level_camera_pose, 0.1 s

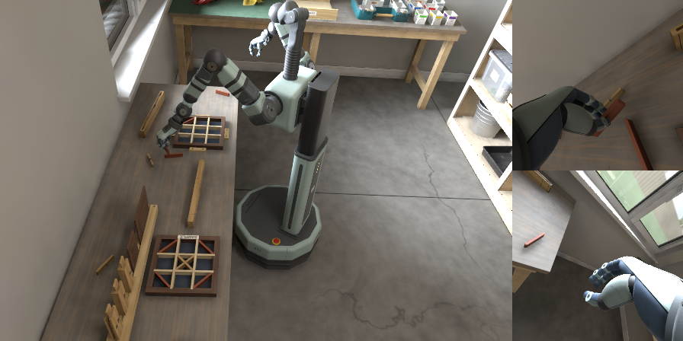R 67 1070 2054, 0 100 0, -87 0 49, 16, tips 13 25 104, 20 53 105, 5 54 105, -8 34 55. L -339 1191 1371, -2 100 -1, 86 2 51, 3, tips 13 -31 104, 20 -47 106, 5 -46 106, -8 -36 47. Base. Camera 1277, 5 69 72, 100 -7 0
R517768763500600500413500549016t500500500i500500500m500500500r500500500 L415798593498600499586502551003t500500500i500500500m500500500r500500500 B500500500

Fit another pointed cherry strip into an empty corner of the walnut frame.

R517768764500600500413500549016m500499500 L422798605498600499582502558000t501488496i499507498m500506497
